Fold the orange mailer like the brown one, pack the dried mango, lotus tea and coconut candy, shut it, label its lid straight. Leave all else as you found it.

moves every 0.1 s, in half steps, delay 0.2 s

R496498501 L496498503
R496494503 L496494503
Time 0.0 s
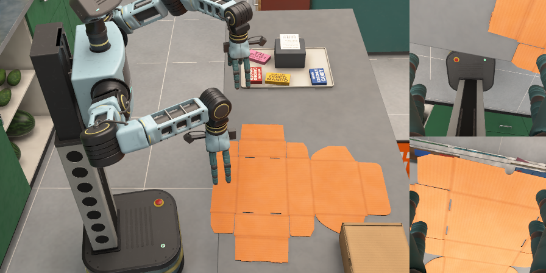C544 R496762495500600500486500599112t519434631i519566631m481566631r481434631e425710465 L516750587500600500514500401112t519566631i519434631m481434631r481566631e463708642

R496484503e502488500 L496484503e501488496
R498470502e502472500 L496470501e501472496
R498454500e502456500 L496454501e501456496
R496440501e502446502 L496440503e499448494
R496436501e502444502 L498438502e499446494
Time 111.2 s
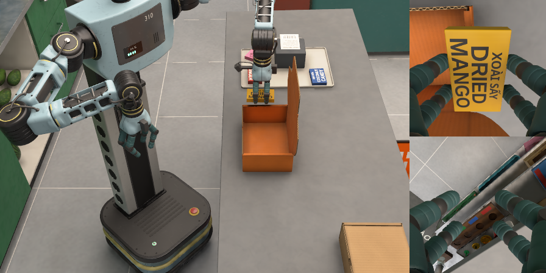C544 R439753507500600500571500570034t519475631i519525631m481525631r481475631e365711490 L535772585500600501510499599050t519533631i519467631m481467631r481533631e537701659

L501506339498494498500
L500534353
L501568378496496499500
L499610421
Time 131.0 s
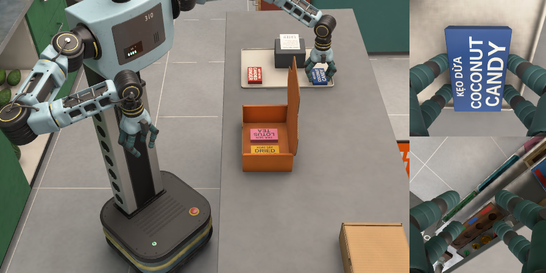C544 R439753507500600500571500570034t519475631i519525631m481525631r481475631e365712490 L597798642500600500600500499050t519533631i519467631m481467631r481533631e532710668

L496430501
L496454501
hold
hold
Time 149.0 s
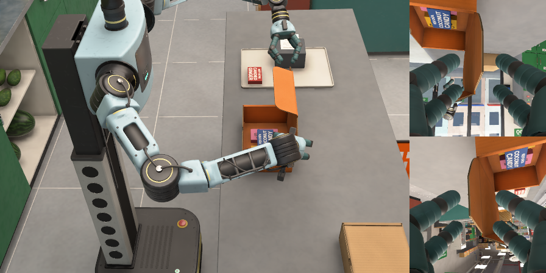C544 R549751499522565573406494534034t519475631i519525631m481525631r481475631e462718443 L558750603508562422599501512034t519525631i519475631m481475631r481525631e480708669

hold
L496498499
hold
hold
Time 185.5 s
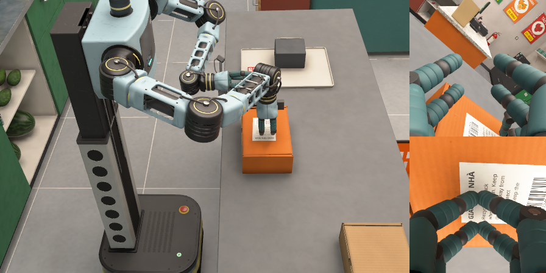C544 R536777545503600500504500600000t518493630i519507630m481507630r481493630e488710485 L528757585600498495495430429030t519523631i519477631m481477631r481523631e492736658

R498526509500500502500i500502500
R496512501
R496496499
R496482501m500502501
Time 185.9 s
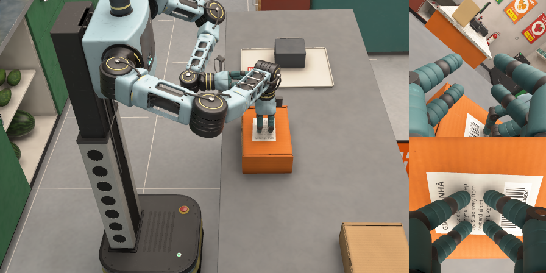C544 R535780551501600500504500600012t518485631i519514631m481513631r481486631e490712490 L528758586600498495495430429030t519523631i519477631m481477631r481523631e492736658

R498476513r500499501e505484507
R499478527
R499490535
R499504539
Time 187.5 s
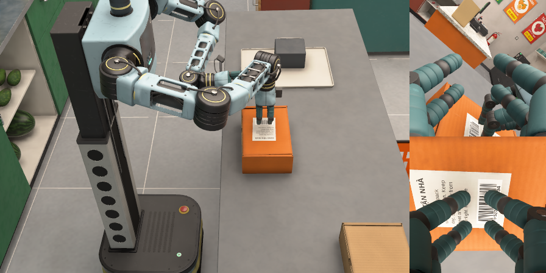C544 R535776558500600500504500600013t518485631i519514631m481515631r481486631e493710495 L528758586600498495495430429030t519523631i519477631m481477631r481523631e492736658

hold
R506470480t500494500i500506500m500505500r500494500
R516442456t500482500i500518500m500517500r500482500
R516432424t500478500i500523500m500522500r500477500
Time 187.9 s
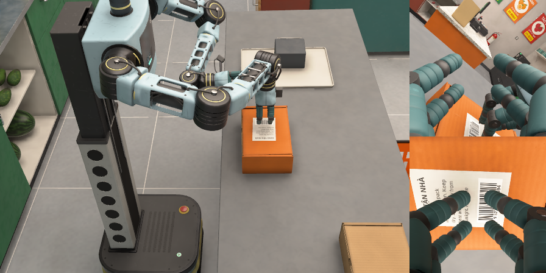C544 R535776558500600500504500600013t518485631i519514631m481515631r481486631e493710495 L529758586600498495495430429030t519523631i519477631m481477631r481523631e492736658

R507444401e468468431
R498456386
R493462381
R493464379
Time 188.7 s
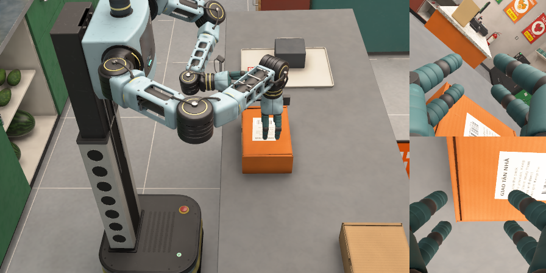C544 R537761528500600501504499600059t518462631i519538631m481537632r481462631e481703475 L528758585600498495495430429030t519523631i519477631m481477631r481523631e492736658

hold
R498494488
R498498500
hold
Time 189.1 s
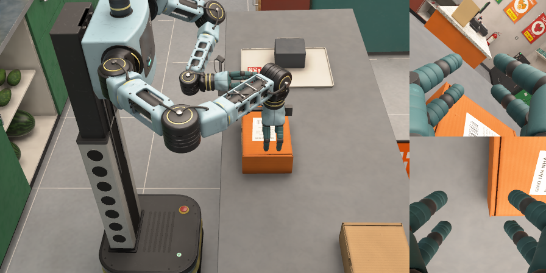C544 R536756513500600501504499600059t518462631i519538631m481537632r481462631e474702468 L528758585600498495495430429030t519523631i519477631m481477631r481523631e492736658

hold
hold
hold
hold
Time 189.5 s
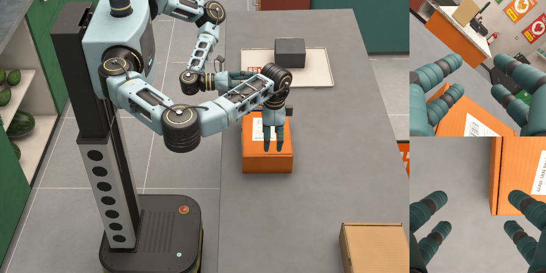C544 R536756512500600500504500600059t518462631i519538631m481537632r481462631e474702467 L528758585600498495495430429030t519523631i519477631m481477631r481523631e492736658

hold
hold
hold
hold
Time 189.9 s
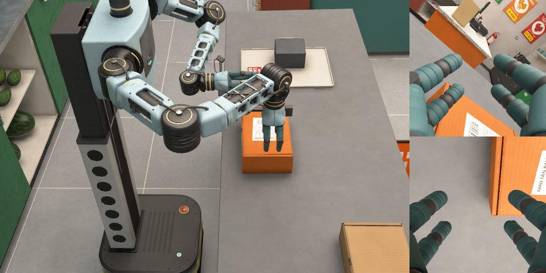C544 R536756512500600500504500600059t518462631i519538631m481537632r481462631e474702468 L528758585600498495495430429030t519523631i519477631m481477631r481523631e492736658

hold
hold
hold
hold
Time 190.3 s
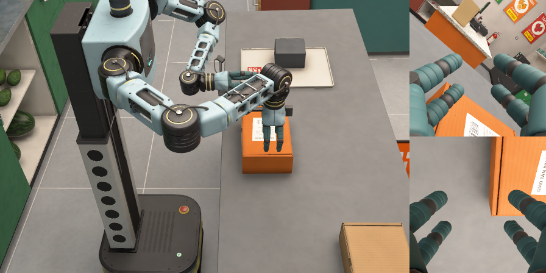C544 R536756512500600500504500600059t518462631i519538631m481537632r481462631e474702468 L528758585600498495495430429030t519523631i519477631m481477631r481523631e492736658

done
